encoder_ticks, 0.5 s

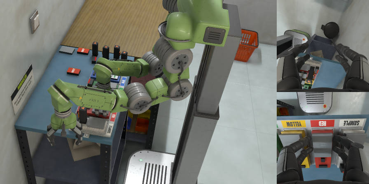R joints -47 -1 29 87 115 154 71, 358 95 47, 0 0 -100, 0 100 0, 57, tips 19 -38 146, 18 36 146, -18 36 146, -18 -37 146. L joints 30 -15 82 49 71 -160 -124, 442 407 164, 0 0 -100, 96 27 0, 76, tips 18 46 146, 18 -46 147, -18 -46 147, -18 46 147. Torso joints 766. Base. Camera 127 1242 1226, 5 -74 -67, -99 -14 9
1518,2042,2374,3038,3354,3799,2860,57,19,-38,146,18,36,146,-18,36,146,-18,-37,146,2391,1883,2986,2609,2854,227,642,76,18,46,146,18,-46,147,-18,-46,147,-18,46,147,766,0,0,2048

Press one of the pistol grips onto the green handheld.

1660,1906,2629,2949,3272,3893,2483,62,19,-39,147,18,39,147,-18,39,146,-18,-39,146,2391,1882,2986,2609,2854,227,642,77,18,46,146,18,-47,146,-18,-47,146,-18,46,147,766,0,0,2048
